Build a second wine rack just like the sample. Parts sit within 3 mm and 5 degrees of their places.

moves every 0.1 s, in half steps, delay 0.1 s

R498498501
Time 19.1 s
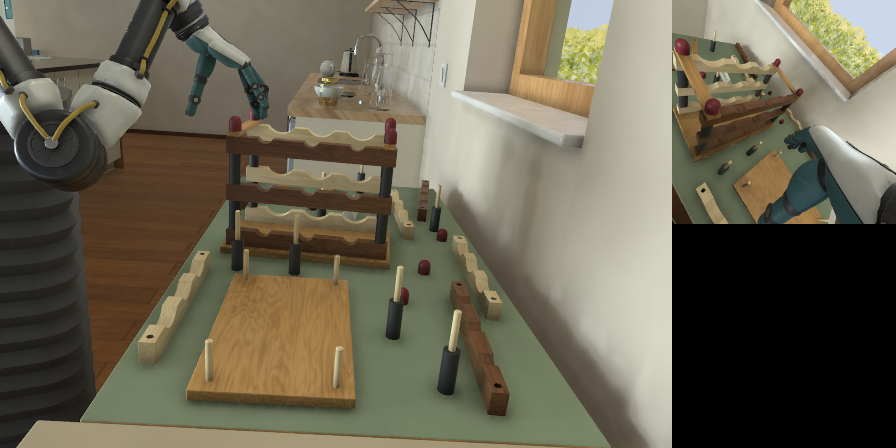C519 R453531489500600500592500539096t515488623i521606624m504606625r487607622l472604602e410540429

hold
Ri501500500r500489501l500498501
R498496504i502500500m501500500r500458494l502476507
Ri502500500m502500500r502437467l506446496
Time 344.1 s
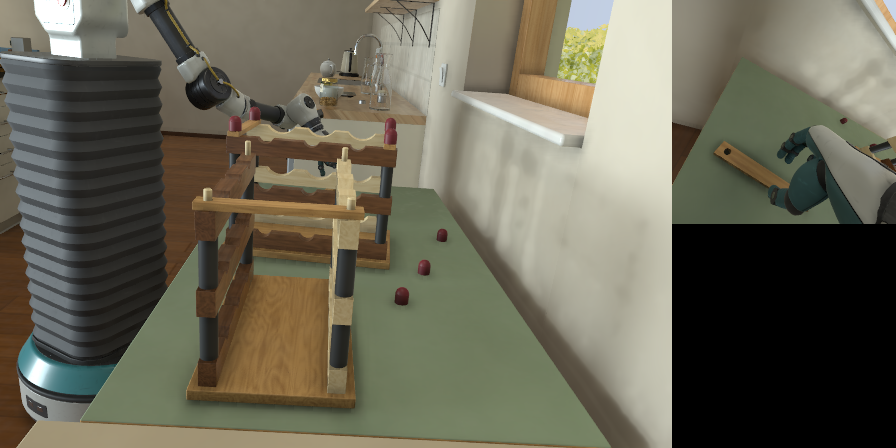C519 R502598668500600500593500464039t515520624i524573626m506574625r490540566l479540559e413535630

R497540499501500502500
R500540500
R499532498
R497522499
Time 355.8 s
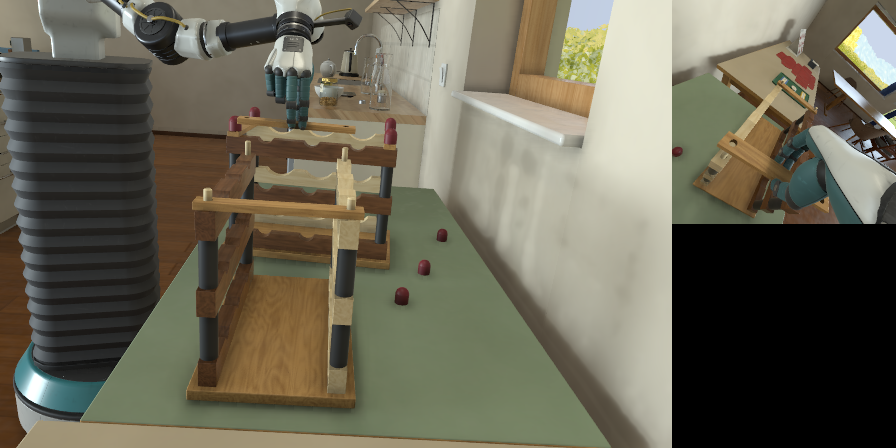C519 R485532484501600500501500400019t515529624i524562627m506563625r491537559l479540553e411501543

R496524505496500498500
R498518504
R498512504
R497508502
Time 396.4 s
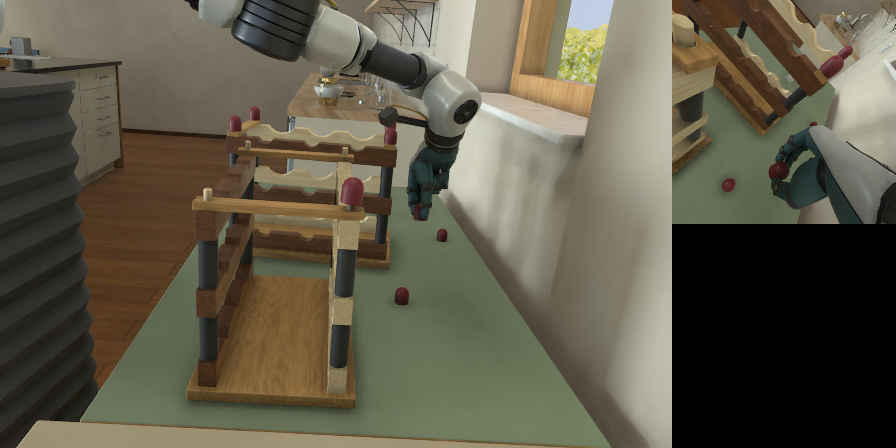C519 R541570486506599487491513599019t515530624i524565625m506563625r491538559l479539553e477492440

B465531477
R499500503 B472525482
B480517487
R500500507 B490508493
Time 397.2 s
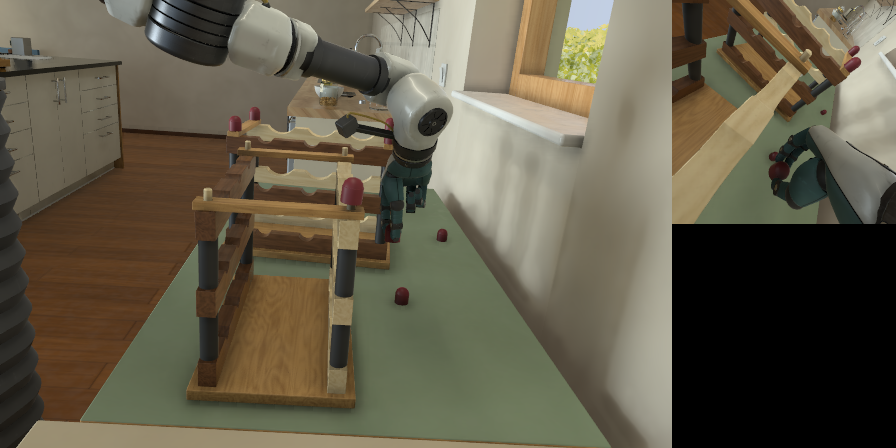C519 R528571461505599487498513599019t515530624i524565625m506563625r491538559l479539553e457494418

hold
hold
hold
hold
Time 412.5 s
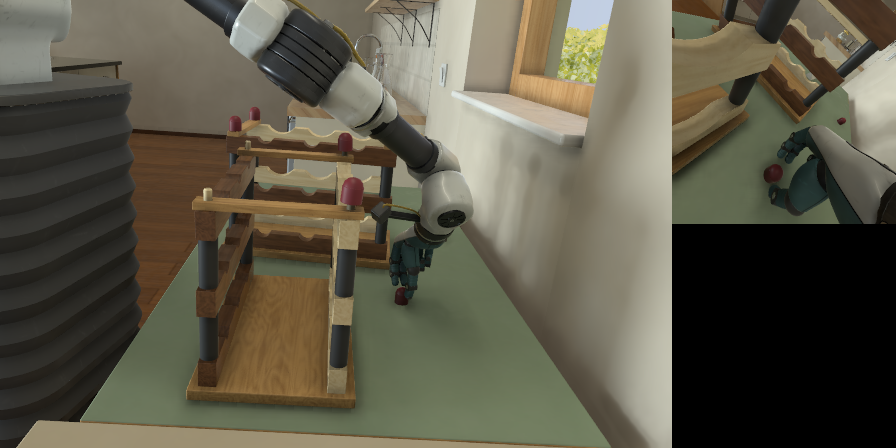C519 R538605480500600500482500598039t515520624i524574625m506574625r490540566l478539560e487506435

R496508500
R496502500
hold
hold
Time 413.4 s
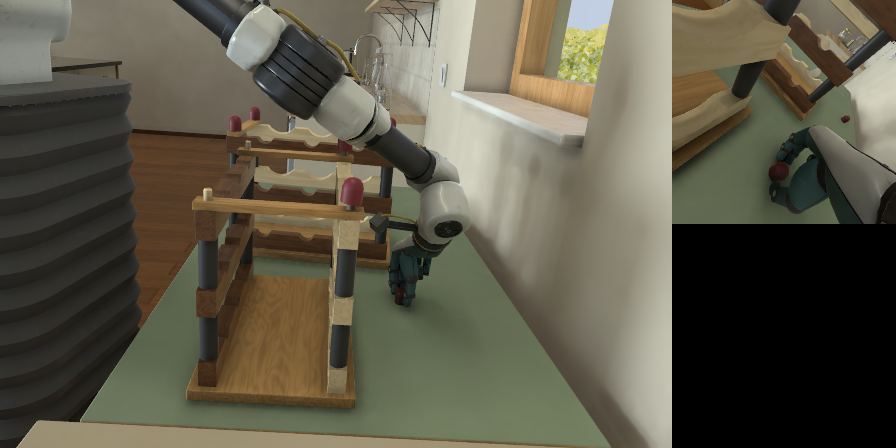C519 R538608480500600500482500598032t515524624i524570625m506570625r490540566l478539560e486509438

Rt500503500i500496500
Rt500503500i500496500m500496500
Rt500503500i500496500m500496500
Rt500503500i500496500m500496500
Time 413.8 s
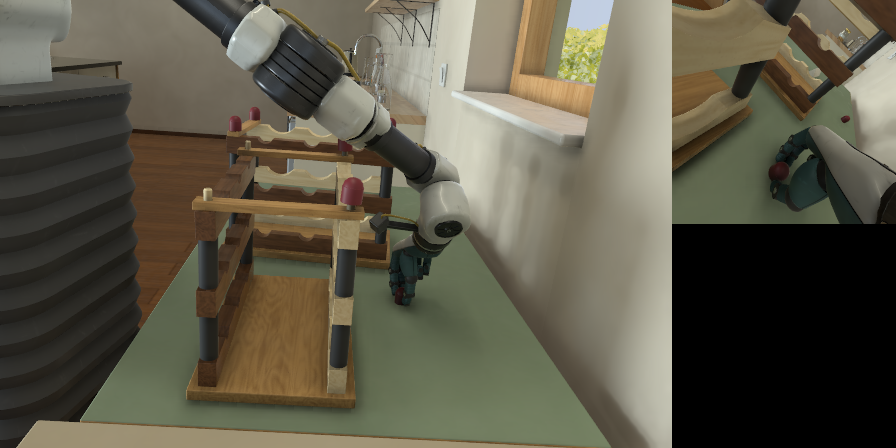C519 R538608480500600500482500598024t515527624i524566625m506566625r490540566l478539560e486509438

Rt500503500i500495500m500496500
Rt500499500i500501500m500496500
Rt500501500i500499500m500501500
Rt501508498i499496499m500499499r500500499l500500499
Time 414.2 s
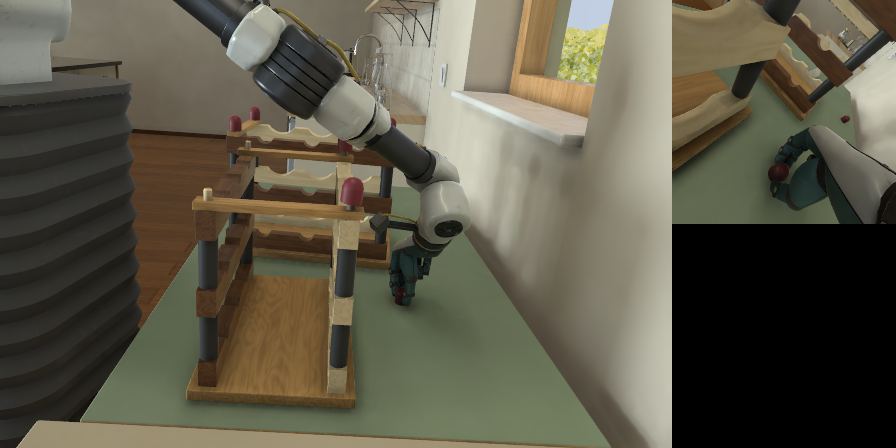C519 R538608480500600500482500598022t515526624i524564626m506562625r490540566l478539560e486509438

Rt501516496i499492498m500496498r500500497l501500497
Rt501514497m500494498
Ri499492498r500500497l501501497
Rm499494498r500500497l501500498
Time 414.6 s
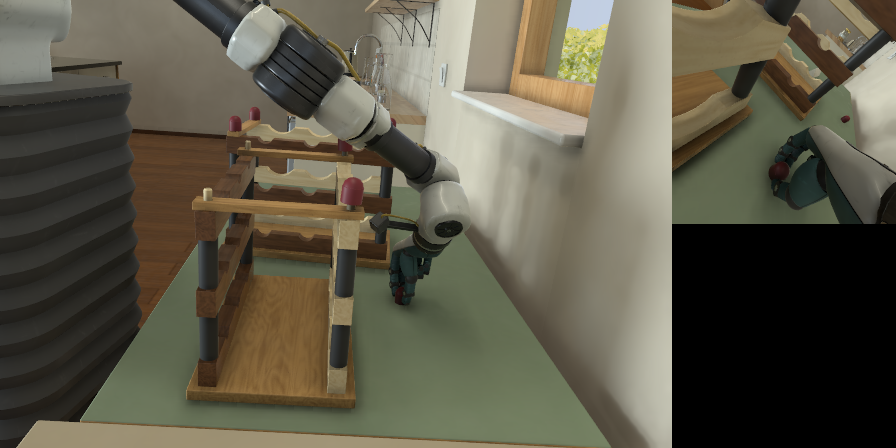C519 R538608480500600500482500598019t514529624i524563626m507563625r490540563l479539557e486509438

Rt502513496l500500498
Rr500500497l500500498
hold
Ri498491497r500498498l500500498
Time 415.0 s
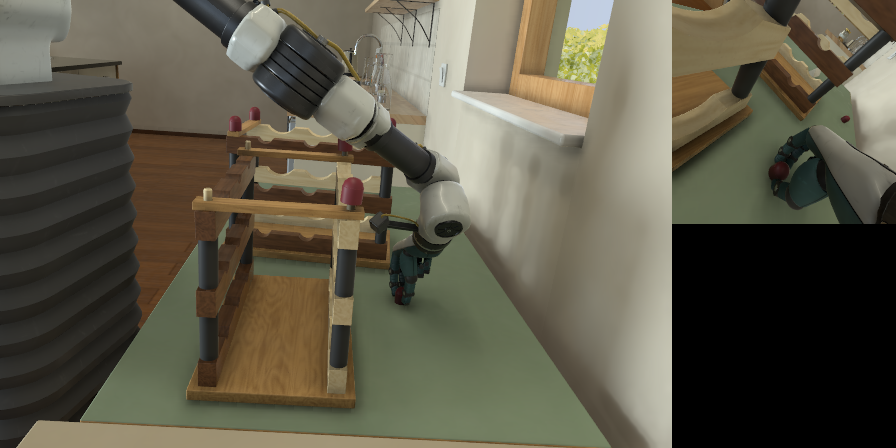C519 R538608480500600500482500598018t515529624i525563626m506562625r490540560l479540554e486509438

hold
hold
hold
Ri498492498
hold
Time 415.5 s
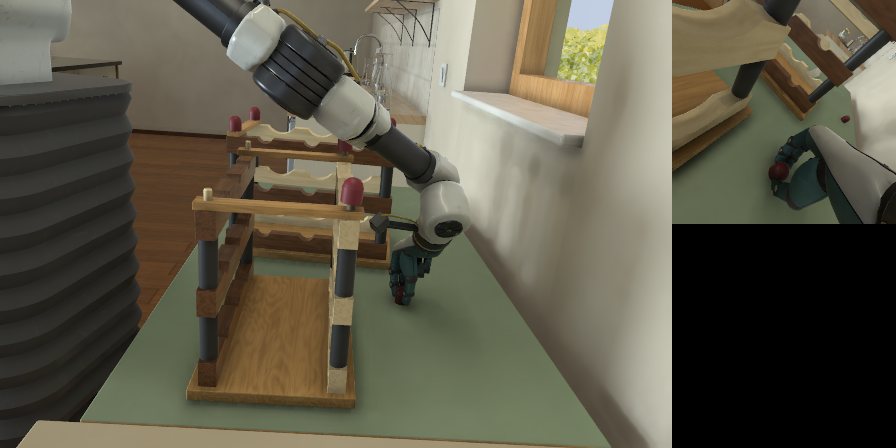C519 R538608480500600500482500598018t515529624i524563626m506562625r490538559l479540553e486509438

hold
hold
hold
hold
R499472503
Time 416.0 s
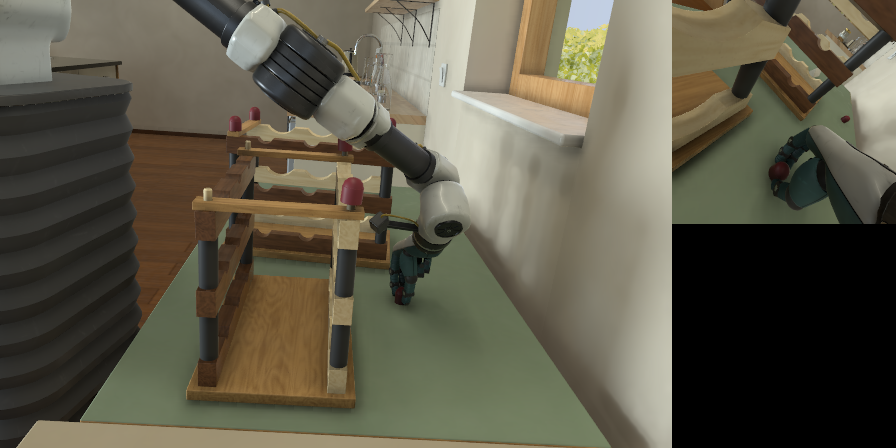C519 R538608480500600500482500598018t515529624i524563626m506562625r490538559l479540553e486509438

R502448511499502498500
R511426531497506502500
R521416555496510505500
R531410572496514505500
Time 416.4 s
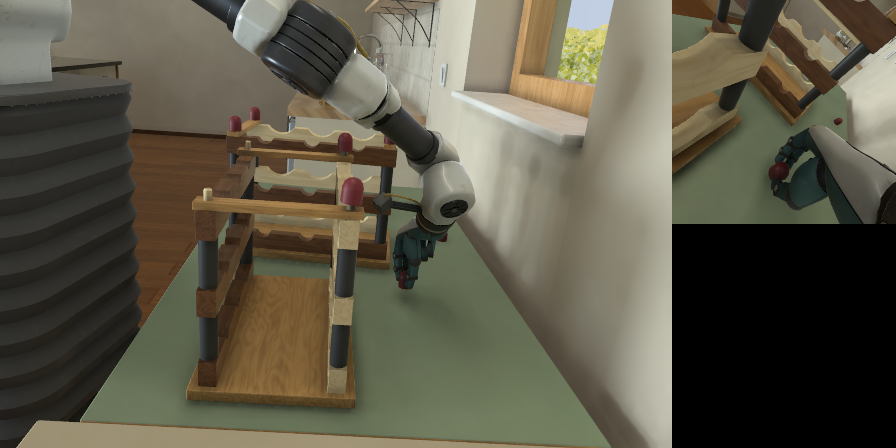C519 R539599483499600499484501599018t515529624i524563626m506562625r490538559l479540553e489502434

R531408579495516503500
R527408581495518503500
R525406581495518503500
R521404578498520504500
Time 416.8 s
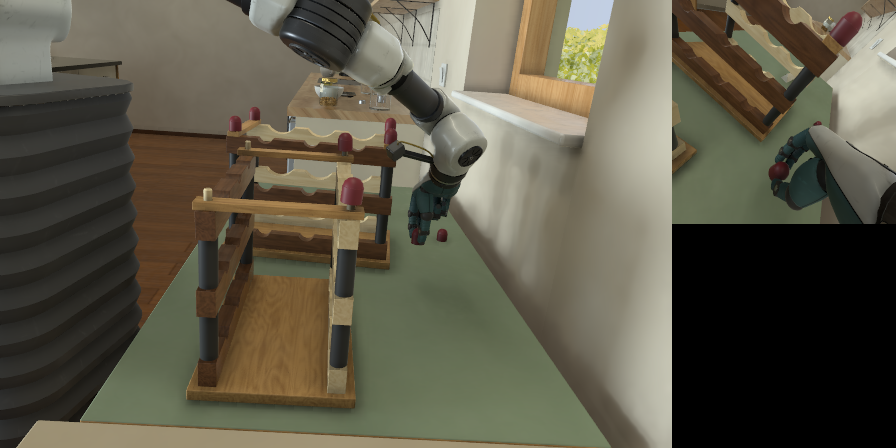C519 R546582498496600496495504600018t515529624i524563626m506562625r490538559l479540553e494493437

R516402579497520502500
R512402579497522502500
R506400578497524502500
R500400574497526502500
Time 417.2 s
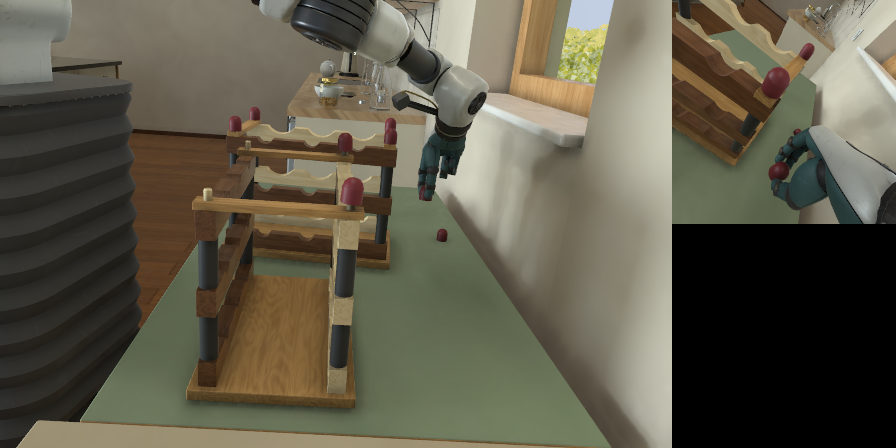C519 R549564513494600494508507599018t515529624i524563626m506562625r490538559l479540553e496488441

R493400574497528502500
R481402574497530499500
R469404574497534499500
R454414571498536497500
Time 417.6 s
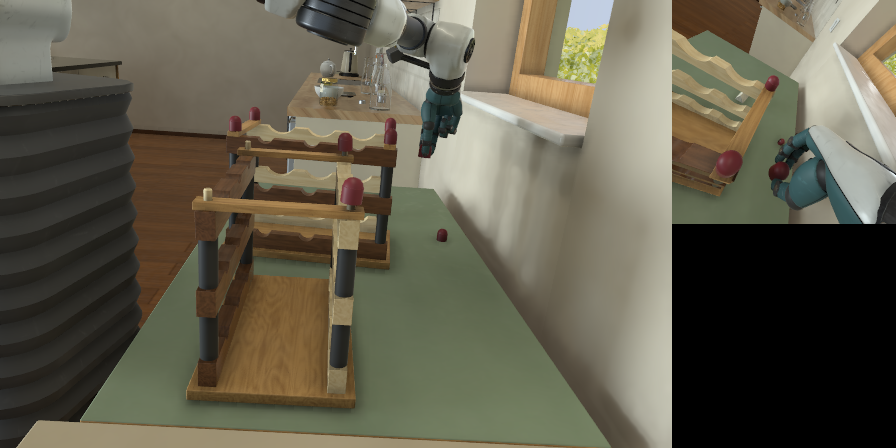C519 R548546528492599493527509596018t515529624i524563626m506562625r490538559l479540553e497486444

R440428571497540495500
R423448567499540494500
R413464561500542493500
R404478550502542492500
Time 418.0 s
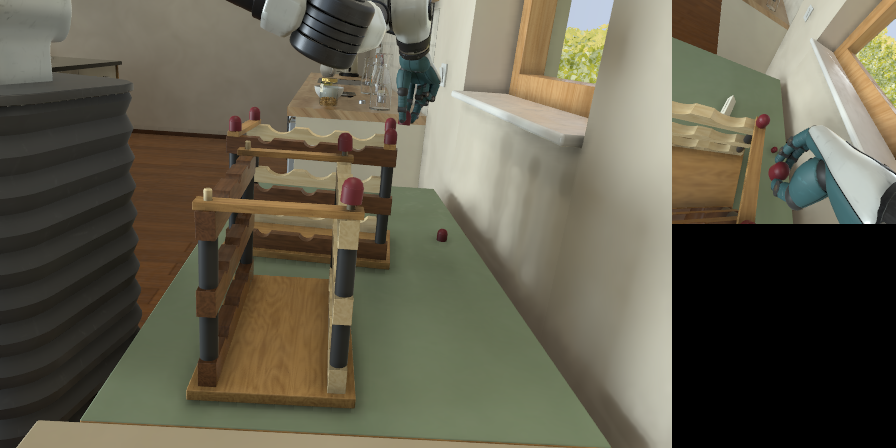C519 R536533541493600493551509586018t515529624i524563626m506562625r490538559l479540553e495493449

R401484540504542491500
R408488529506536490500
R418490518505532492500
R434492511504526495500
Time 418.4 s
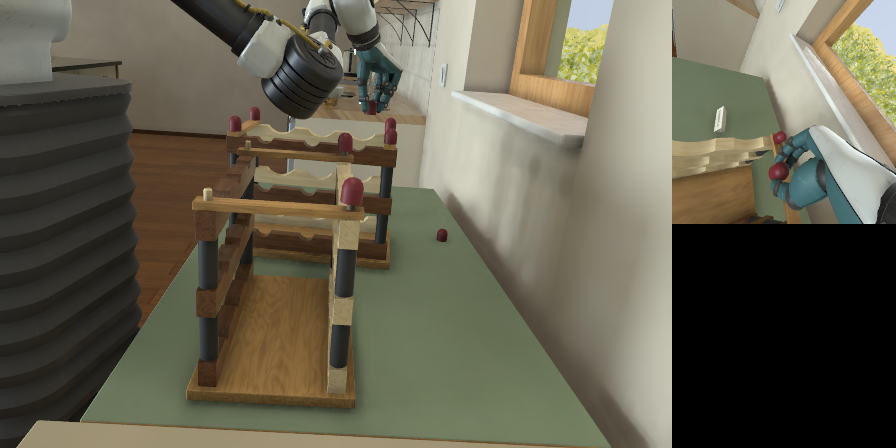C519 R518531549498600498572503570018t515529624i524563626m506562625r490538559l479540553e486512459

R449494505502520496500
R472496503
R488498500500504500500
R497498499500500500500
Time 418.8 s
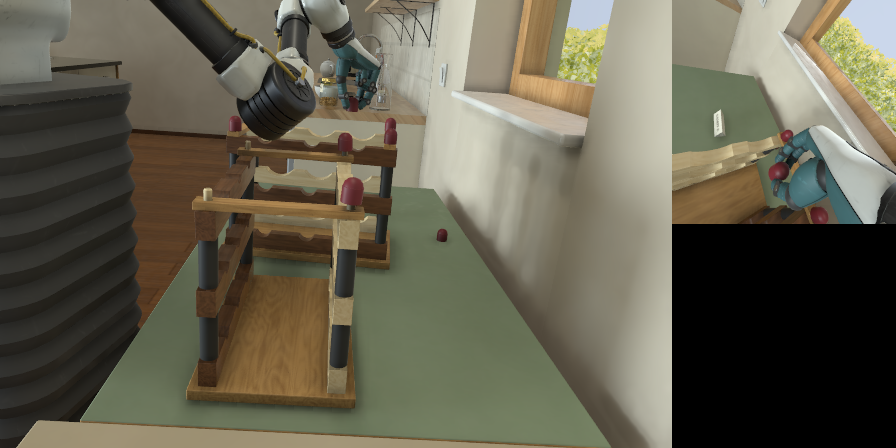C519 R510530550500600500579500561018t515529624i524563626m506562625r490538559l479540553e476522467

hold
hold
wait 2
R497498499
hold
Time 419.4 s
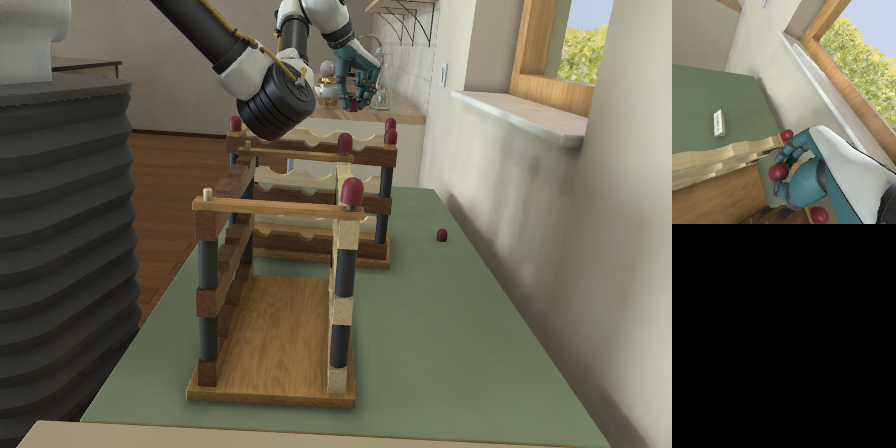C519 R510530550500600500579500561018t515529624i524563626m506562625r490538559l479540553e476523467

hold
hold
hold
B501504494
B502512484
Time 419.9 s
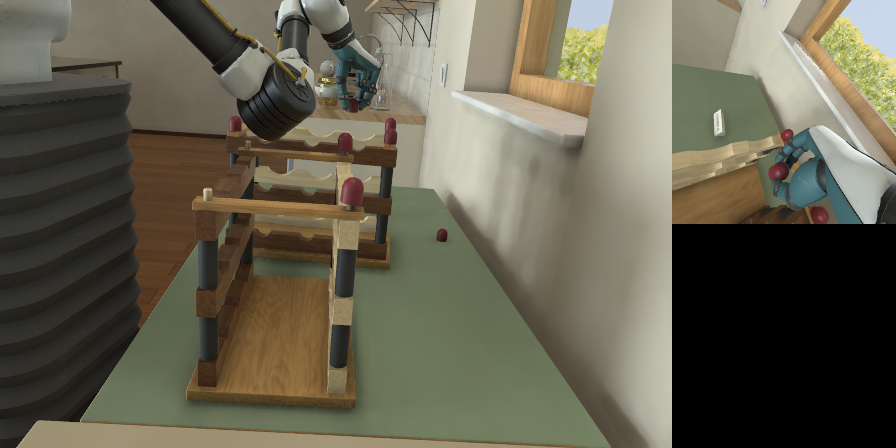C519 R510530550500600500579500561018t515529624i524563626m506562625r490538559l479540553e476523467

R494496501 B503522473
B504530463
B506538452
B508545443
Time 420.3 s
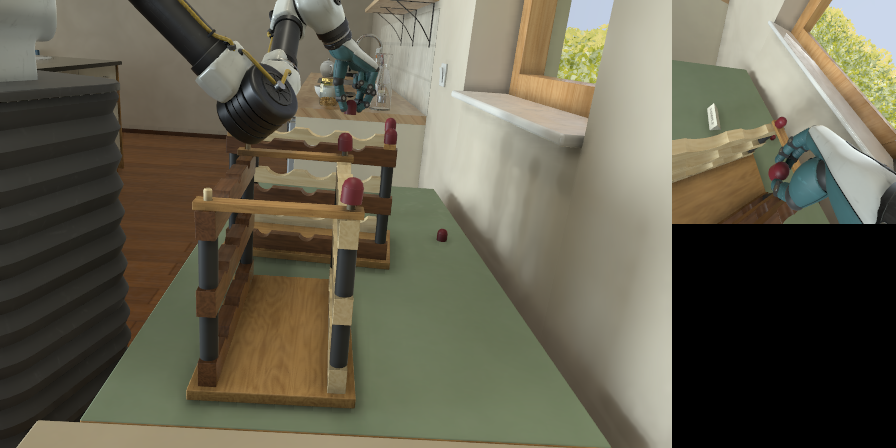C519 R508530541500600500584500554018t515529624i524563626m506562625r490538559l479540553e468523463

B510551435
B510555429
B511559424
B512561421
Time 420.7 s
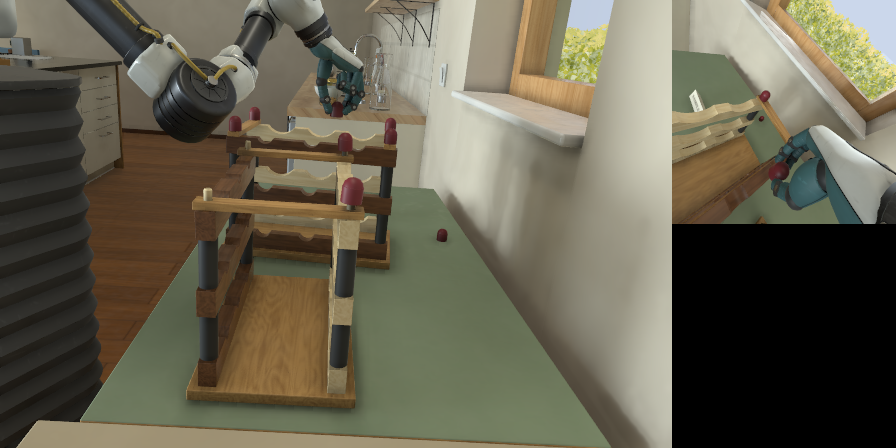C519 R500530522500600500593500536018t515529624i524563626m506562625r490538559l479540553e447523454

B513562420
B513563419
B512561422
B511557426
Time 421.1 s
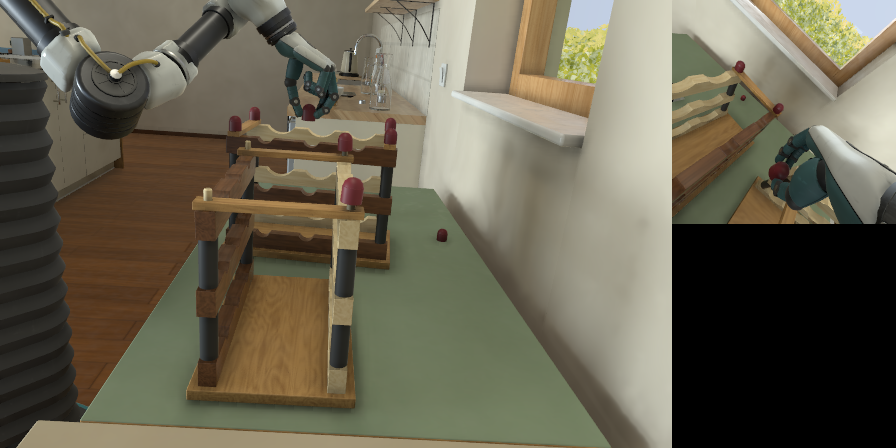C519 R486530502500600500599500513018t515529624i524563626m506562625r490538559l479540553e419523448

B510553431
B509549436
B508543445
B506536454
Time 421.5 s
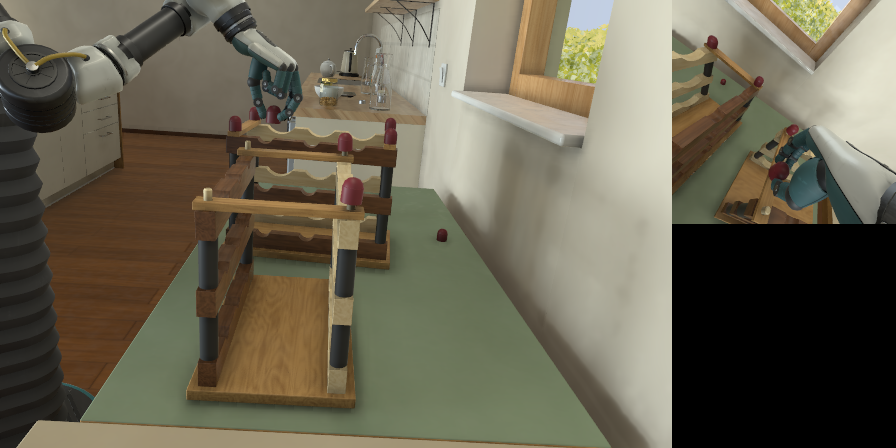C519 R472530489500600500600500493018t515529624i524563626m506562625r490538559l479540553e394522448

B504527465
B503519476
B501510487
hold
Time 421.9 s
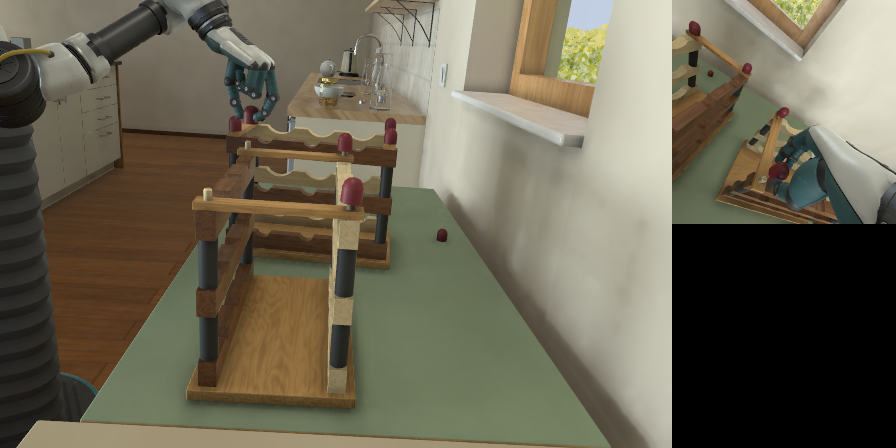C519 R464530484500600500599500483018t515529624i524563626m506562625r490538559l479540553e380522451

hold
hold
hold
hold
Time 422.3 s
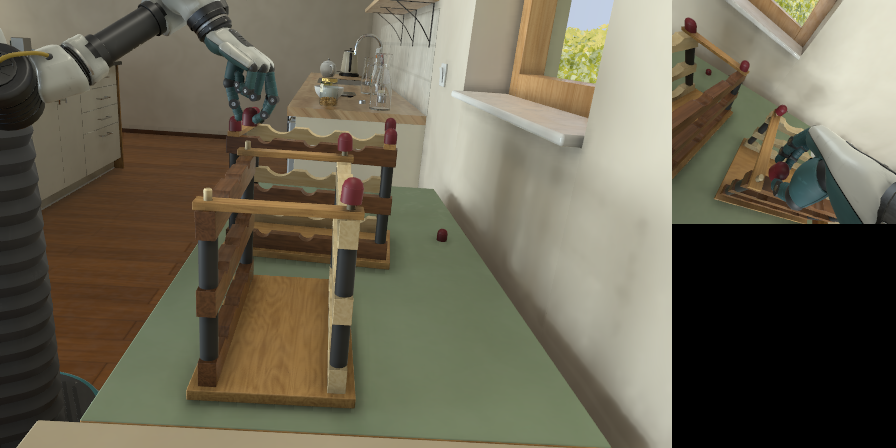C519 R464531482499600500599501483018t515529624i524563626m506562625r490538559l479540553e380522451

hold
hold
hold
hold
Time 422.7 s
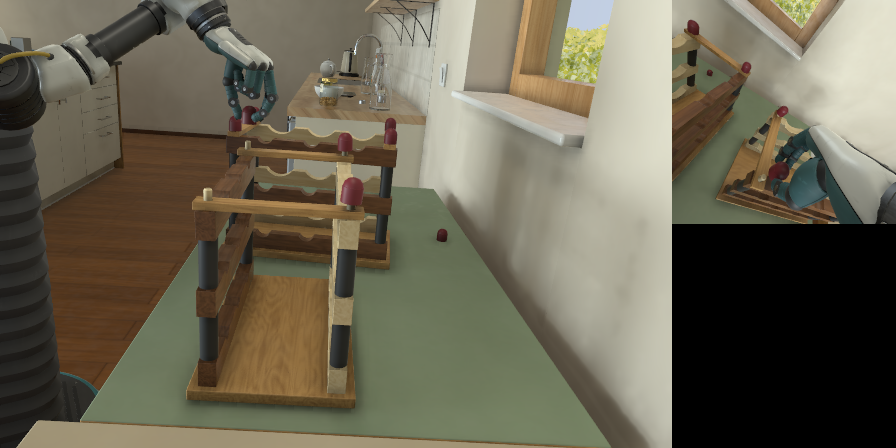C519 R464530483500600500599500483018t515529624i524563626m506562625r490538559l479540553e380523452

R496496505
R493496511
R493496511
hold
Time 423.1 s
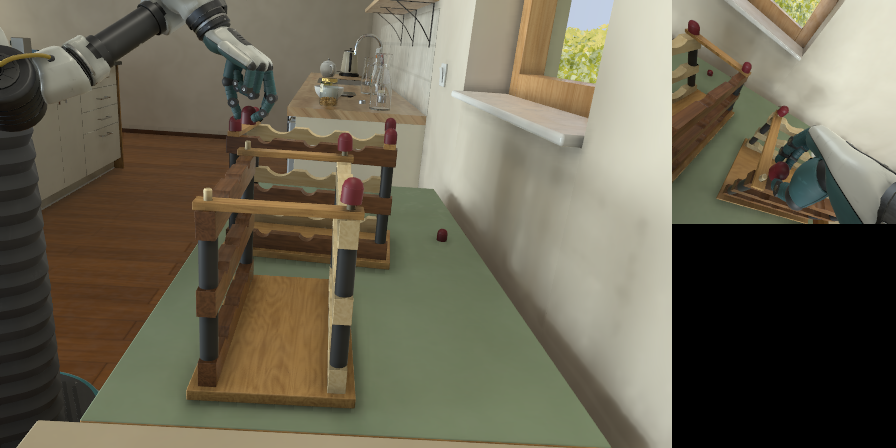C519 R463530484500600500599500483018t515529624i524563626m506562625r490538559l479540553e380523453

hold
hold
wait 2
R498508501502498496500
R497520502506498494500
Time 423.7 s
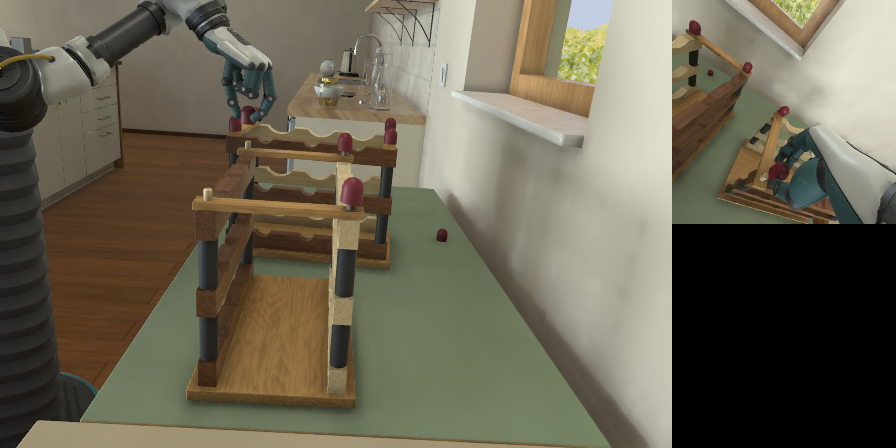C519 R463530484500600500599500483018t515529624i524563626m506562625r490538559l479540553e380524453

R497528502506500494500
R497528502505500497500
R498522501503500498500
R499514503
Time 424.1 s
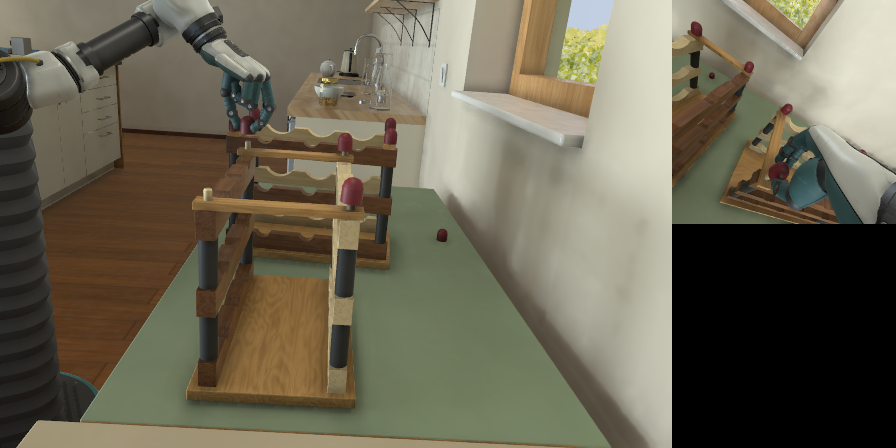C519 R463536484503600503599498484018t515529624i524563626m506562625r490538559l479540553e376524449

R499510503
R499512503
R498512501
R498510501
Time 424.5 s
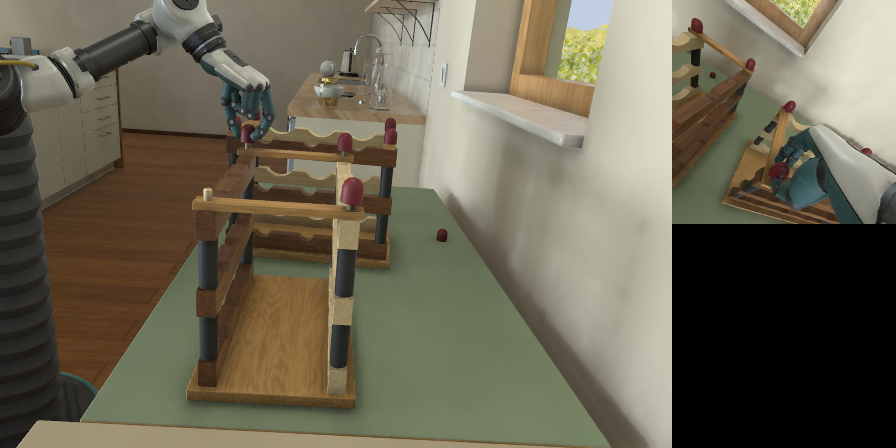C519 R463539484503600504599498484018t515529624i524563626m506562625r490538559l479540553e374525449

R498512501
R498512501
hold
hold
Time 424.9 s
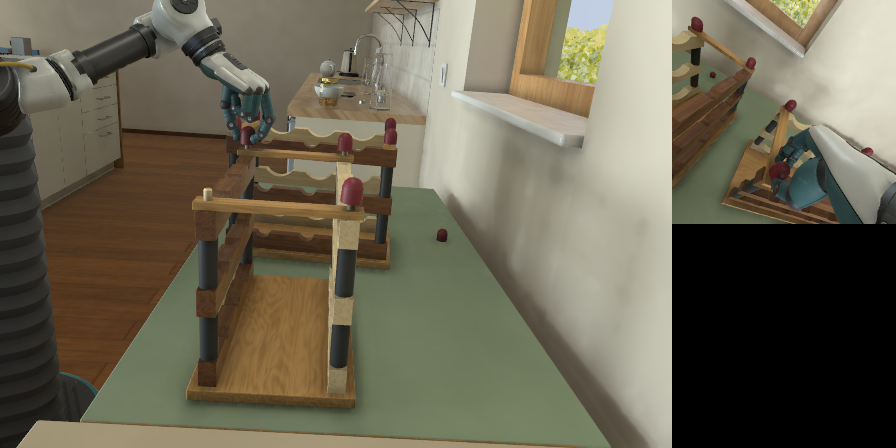C519 R463540484504600504599497484018t515529624i524563626m505562624r490538559l479540553e374525449

hold
R499504503
R500500504
hold
R496500505
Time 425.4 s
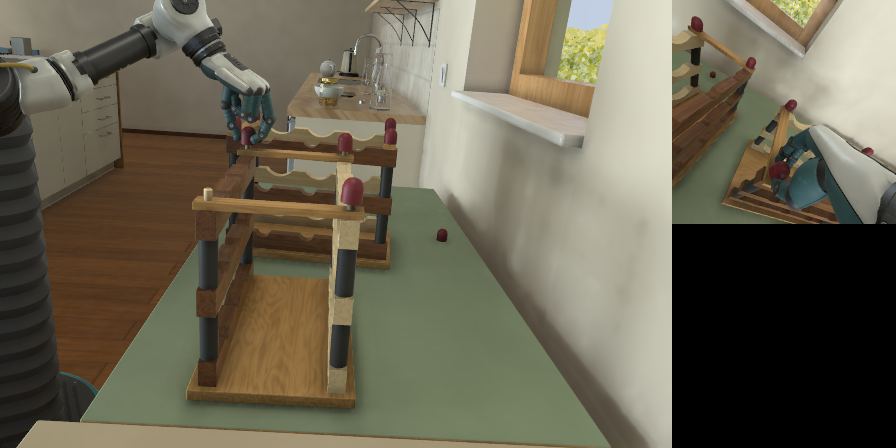C519 R463540484503600504599497484018t515529624i524563626m505561624r490538559l479540553e374526449

R494502501
R495504499
R498504497
R502506499
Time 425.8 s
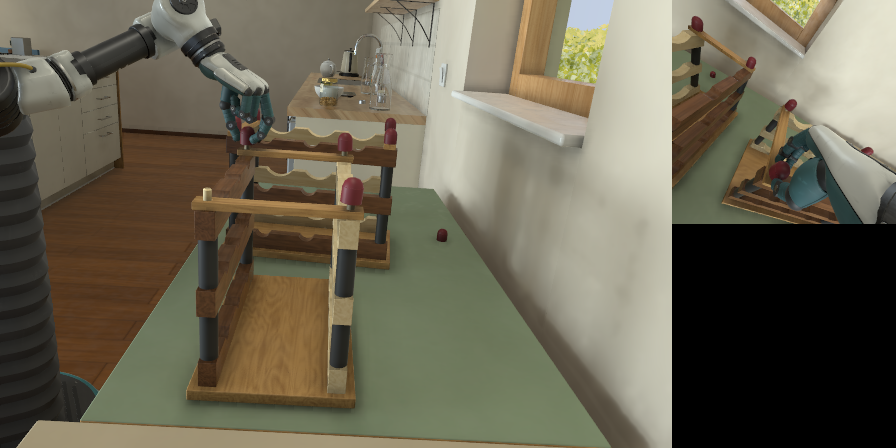C519 R463540484504600504599497484018t515529624i524563626m505561624r490538559l479540553e373525449

R504508502
R503508505
R498508504
R497508502
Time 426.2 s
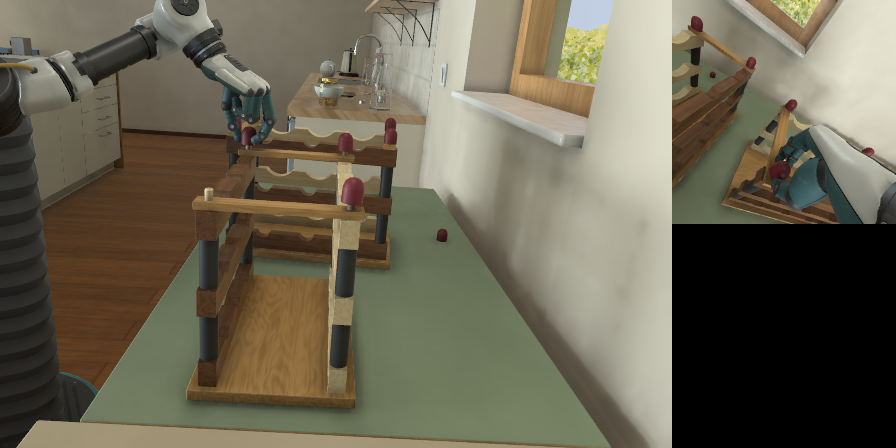C519 R464540484504600504599497484018t515529624i524563626m505561624r490538559l479540553e374526449

R496508500
hold
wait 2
R499500503t501506498i499496499m500498499
R499496503t501500500i500499500m500499500
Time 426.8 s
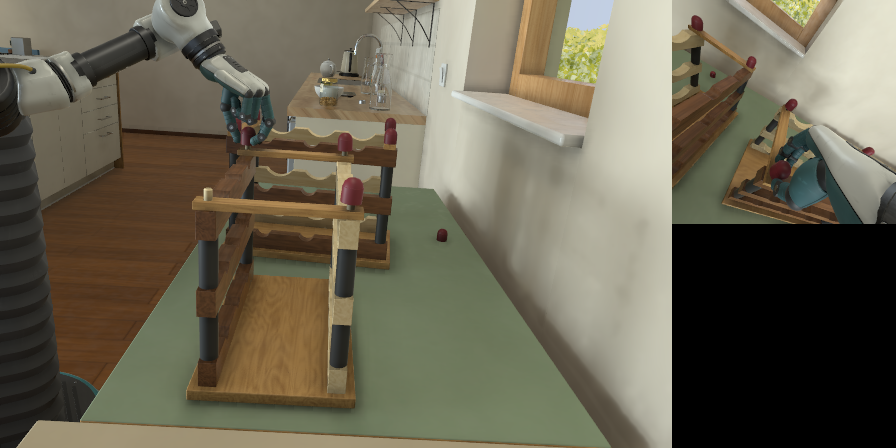C519 R463541484504600504599497484018t515529624i524563626m505561624r490538559l479540553e373526449

Rt500498500i500502500m500502500
R499496503499500498500t500496500i500504500m500505500
R499490503t500492500i500511499m500511500r500500502l500500502
R498482501t500492500l500500503
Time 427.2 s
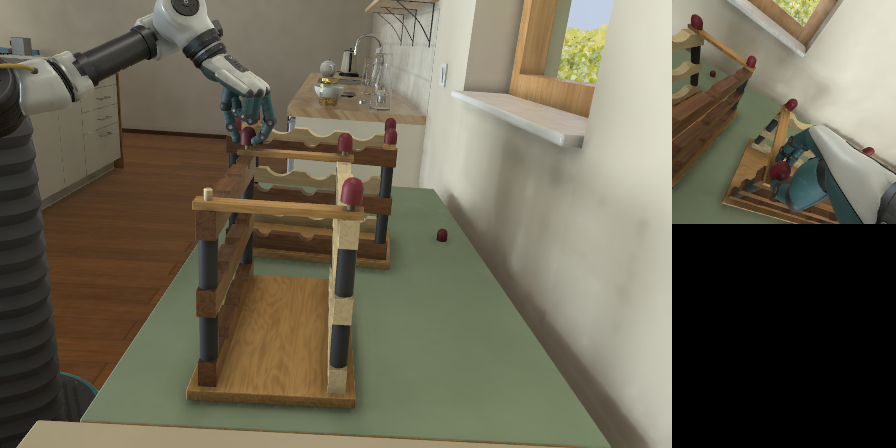C519 R463540484503600504599497484023t515526624i524566626m505564624r490538559l479540553e373526449

R498470501t500496501i500505500m501506501r500501505
R503456501500502500500r500501503
R528442504500512500500t500501500i500499500l500500502
R559434505499524503500r500500502
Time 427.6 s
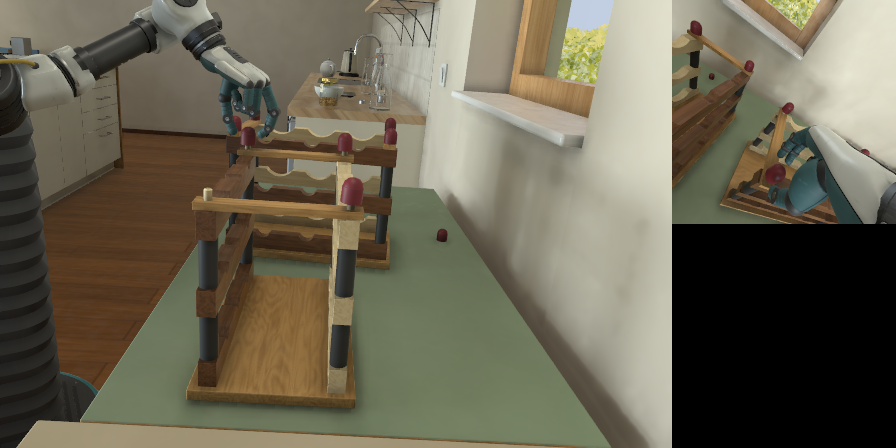C519 R464536484504600504599497484039t515520625i524574626m506573625r490539563l478540556e375524449

R586444507499534503500r500500502
R600458508498540504500m500501500r500501501l500500502
R601472510498542504500r500501501
R596476508498540504500
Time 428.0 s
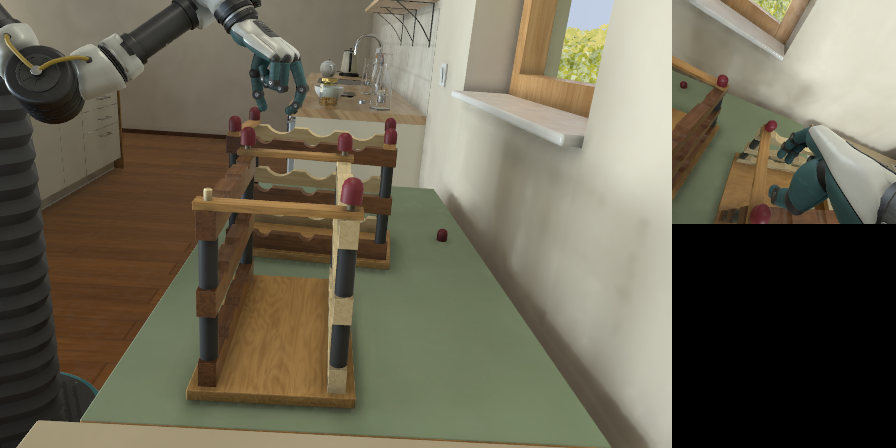C519 R478526485503600503593499464038t515520624i524573625m506573625r490539565l478539558e390522470

R583476507497536502500r500501501l501500501
R570478508495532503500
R552482506496526500500
R536486506496520500500
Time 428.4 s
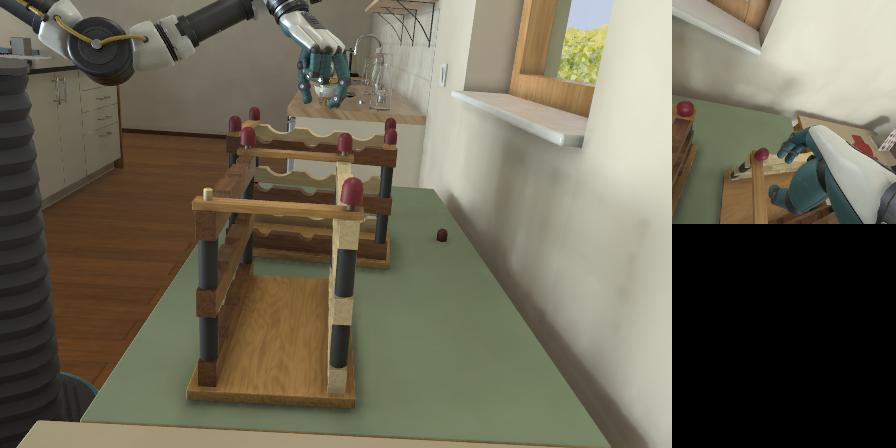C519 R495522486500600502582501443038t515521624i524574625m506574625r490540566l479539559e403508490

R518490503497512499500
hold
hold
R497498499
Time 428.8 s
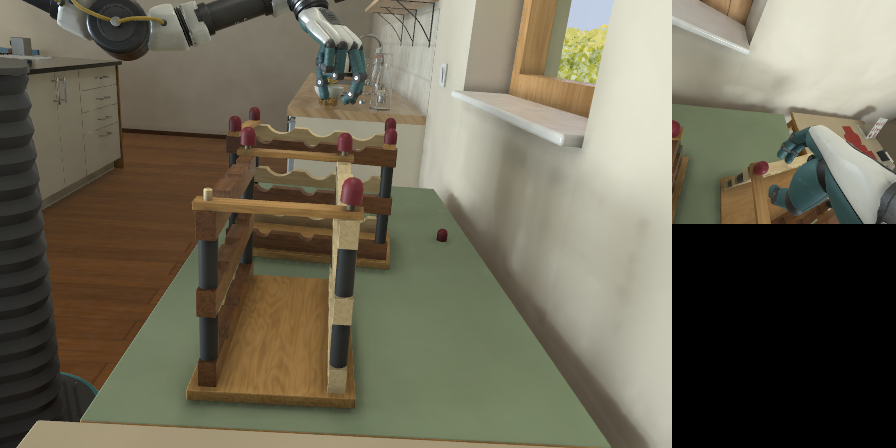C519 R501520487499600500576501435038t515521624i524574625m506574625r490540566l479539559e406500496

hold
hold
B501500500
B504502500
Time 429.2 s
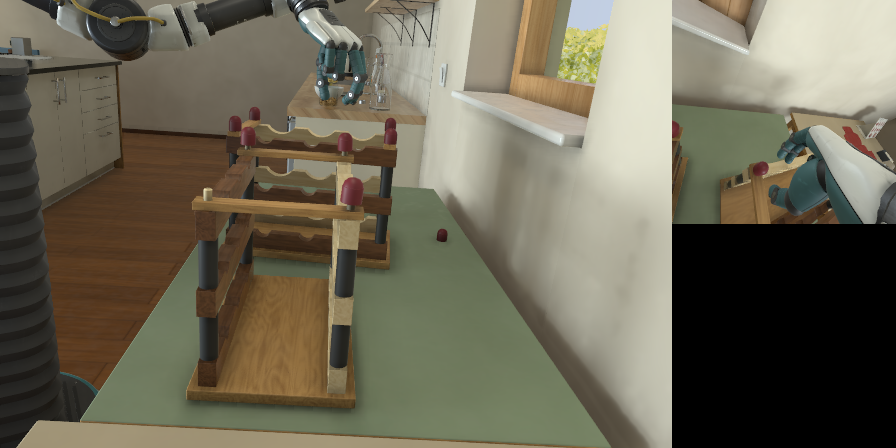C519 R501520487499600500576500435038t515521624i524574625m506574625r490540566l479539559e406500496

B508505500
B513509500
B518511500
B522514500
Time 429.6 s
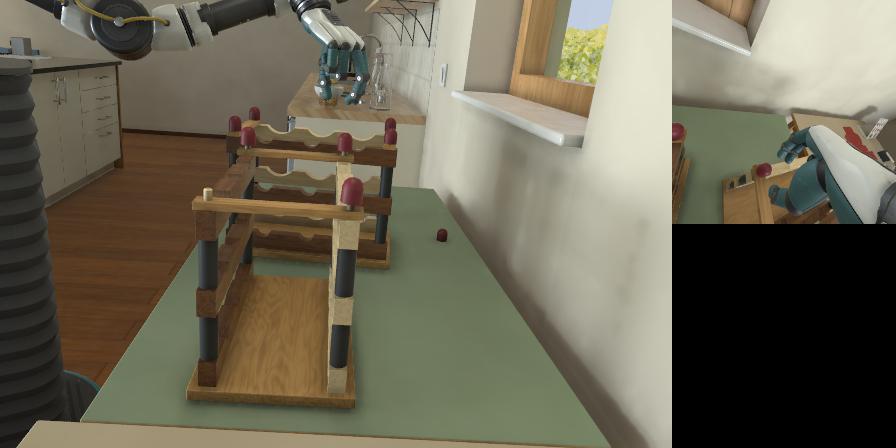C519 R502520489500600500576500435038t515521624i524574625m506574625r490540566l479539559e408500499

B526516500
B530519500
B533521500
B536523501
